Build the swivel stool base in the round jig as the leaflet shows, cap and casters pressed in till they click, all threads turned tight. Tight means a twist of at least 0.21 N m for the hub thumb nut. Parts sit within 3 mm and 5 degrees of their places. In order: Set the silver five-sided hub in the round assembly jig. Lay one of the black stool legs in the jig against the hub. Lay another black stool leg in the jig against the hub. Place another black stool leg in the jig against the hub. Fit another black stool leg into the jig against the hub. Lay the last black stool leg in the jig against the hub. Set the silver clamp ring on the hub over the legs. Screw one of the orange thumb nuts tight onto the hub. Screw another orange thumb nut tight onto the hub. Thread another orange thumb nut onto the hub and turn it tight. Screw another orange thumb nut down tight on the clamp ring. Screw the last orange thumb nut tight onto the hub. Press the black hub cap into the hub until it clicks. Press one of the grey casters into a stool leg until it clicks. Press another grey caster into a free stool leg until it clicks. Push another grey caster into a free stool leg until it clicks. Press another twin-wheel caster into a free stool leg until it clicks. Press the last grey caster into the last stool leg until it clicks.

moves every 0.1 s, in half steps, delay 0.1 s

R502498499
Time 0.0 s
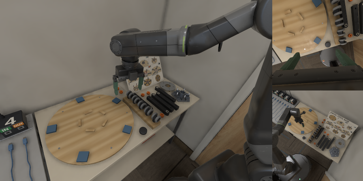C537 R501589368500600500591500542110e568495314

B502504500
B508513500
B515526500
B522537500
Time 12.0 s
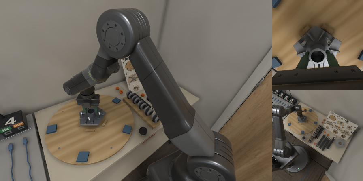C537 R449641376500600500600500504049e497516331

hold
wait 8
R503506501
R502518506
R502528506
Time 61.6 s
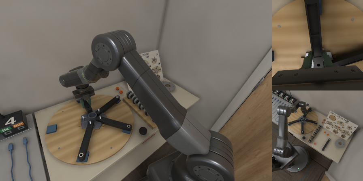C537 R436644393500600500578500562029e490531341

hold
R502496499
hold
R502498499503500501500
R502500499
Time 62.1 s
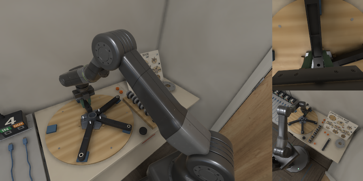C537 R436644393500600500578500562029e490530341

R502504499503500501500
R502508499
R502508499
R502508499
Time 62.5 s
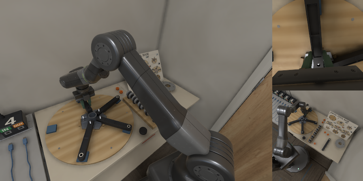C537 R436646393499600501578500562029e489531341

R502508499
R502508499
R502508499
R502510499
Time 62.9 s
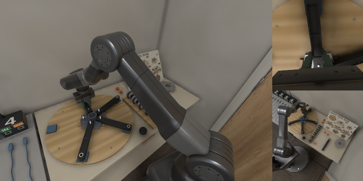C537 R436649393499600501578500562029e489532342

R502510499
R502508499
R502508499
R502508499
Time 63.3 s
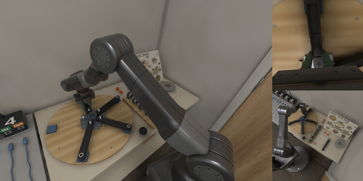C537 R436652393499600501578500562029e488534342

R502508499
R502504499
R502496499
hold
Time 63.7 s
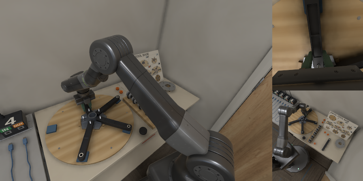C537 R436652393500600501578500562029e487535342

hold
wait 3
R502498499500500500510
R502498499500500500508
hold
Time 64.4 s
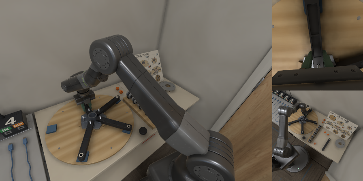C537 R436652393500600501578500562029e487535342

R502498499501500502500
hold
hold
hold
hold
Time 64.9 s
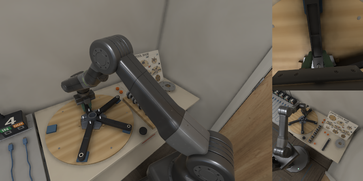C537 R436652393499600501578500562037e487535342

R502496499
R502484499
R504466499
R509446501
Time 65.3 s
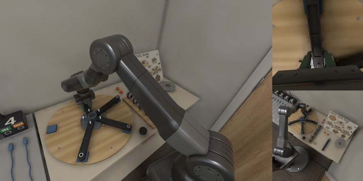C537 R436649393499600501578500562037e489533342

R518430503
R545428508
R576432513500500500503
R601442517
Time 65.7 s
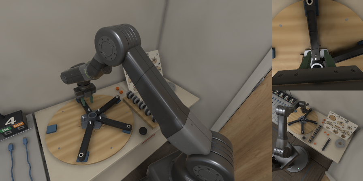C537 R442636395499600501578500562037e498521340

R614452519
R619464522
R621472523499500498500
R623478522
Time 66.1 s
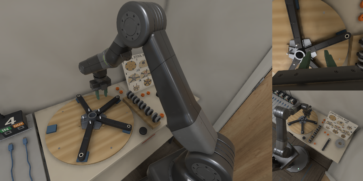C537 R467627399499600501578500562040e513509341

R625482522
R625486522
R625490522
R623494522
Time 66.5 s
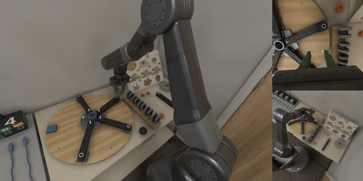C537 R497623405499600501578500562040e527502343

R625498522499502498500
R625500522
R623502522499500498500
R623506522
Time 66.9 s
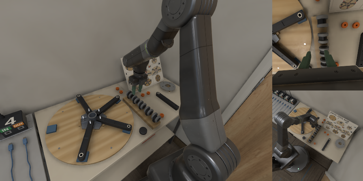C537 R521624410499600501579500562040e540500346

R623510522
R623514522
R623518522
R621524521
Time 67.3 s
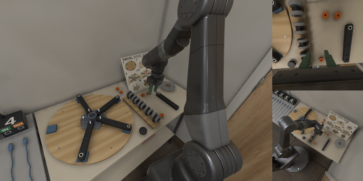C537 R548626415499600500578500562040e551500352

R619530522
R616540520499500498500
R612550520
R591562514
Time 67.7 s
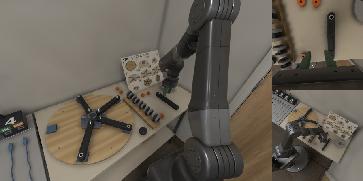C537 R574634420499600500578501562040e563506362

R567568511
R535560505
R513546500
R502524499
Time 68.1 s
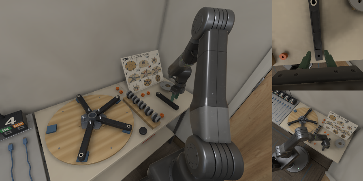C537 R586648422500600499578501562040e569515371

R499508498
hold
hold
hold
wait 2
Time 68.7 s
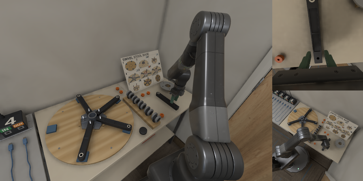C537 R586650422500600500578500562040e569515372

R497498497
hold
R497498497
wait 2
R500508500
